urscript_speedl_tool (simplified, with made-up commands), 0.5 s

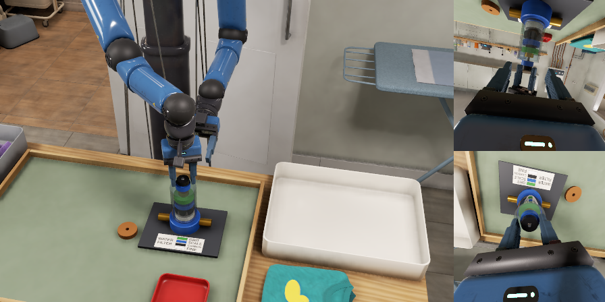R -102 939 1022, 0 100 0, -98 0 -20, 41. L -78 948 1132, -20 34 -92, 98 1 -21, 70. Base. Camera 1134, 1 64 77, 100 -1 0

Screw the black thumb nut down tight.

right: speedl(in_tool([0.000, 0.000, 0.000, 0.00, 0.00, 0.10]), a=5)
right: rq_move(253)
left: speedl(in_tool([0.000, 0.000, 0.000, 0.00, 0.00, 0.00]), a=5)
left: rq_move(65)
set_base([0.000, 0.000, 0.000])
